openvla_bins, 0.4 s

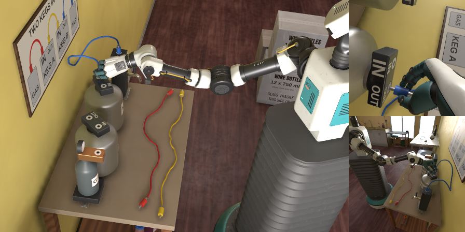R -308 -185 1806, -74 -4 67, -60 48 -64, 14, tips 15 31 124, 24 58 125, 6 60 126, -10 43 56, -22 42 51. Base. Camera 2163, 7 -73 -69

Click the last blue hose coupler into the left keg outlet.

127 131 131 128 128 128 0 128 128 128 128 128 128 128 128 128 128 128 128 128 128 128 128 128 128
